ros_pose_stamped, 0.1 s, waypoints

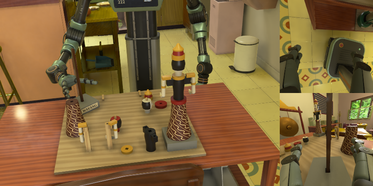R 548 -221 938, 66 75 0, 75 -66 0, 126, tips 0 -75 145, 12 74 147, -12 74 146. L 106 339 578, 29 -13 -95, 16 -97 19, 126, tips 0 75 145, 12 -74 147, -12 -74 147. Base. Camera 1803 202 1571, -88 -11 -46, -9 99 -6
right_pose: {position: {x: 0.5475, y: -0.2211, z: 0.9380}, orientation: {x: -0.644, y: -0.290, z: -0.646, w: 0.290}}
right_gripper: {position: 0.1261}
right_thumb: {thumb_x: 0.0000, thumb_y: -0.0748, thumb_z: 0.1455}
right_index: {index_x: 0.0115, index_y: 0.0738, index_z: 0.1467}
right_middle: {middle_x: -0.0115, middle_y: 0.0739, middle_z: 0.1464}
left_pose: {position: {x: 0.1063, y: 0.3388, z: 0.5785}, orientation: {x: 0.983, y: 0.094, z: 0.138, w: 0.081}}
left_gripper: {position: 0.1261}
left_thumb: {thumb_x: 0.0000, thumb_y: 0.0751, thumb_z: 0.1454}
left_index: {index_x: 0.0115, index_y: -0.0741, index_z: 0.1465}
left_middle: {middle_x: -0.0115, middle_y: -0.0741, middle_z: 0.1465}
base: {forward: 0.0000, left: 0.0000, turn_left: 0.000}

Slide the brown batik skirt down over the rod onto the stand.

right_pose: {position: {x: 0.5403, y: -0.2305, z: 0.9382}, orientation: {x: -0.645, y: -0.294, z: -0.642, w: 0.292}}
right_gripper: {position: 0.1183}
right_thumb: {thumb_x: 0.0000, thumb_y: -0.0652, thumb_z: 0.1452}
right_index: {index_x: 0.0115, index_y: 0.0649, index_z: 0.1466}
right_middle: {middle_x: -0.0115, middle_y: 0.0650, middle_z: 0.1465}
left_pose: {position: {x: 0.1061, y: 0.3390, z: 0.5784}, orientation: {x: 0.983, y: 0.095, z: 0.138, w: 0.082}}
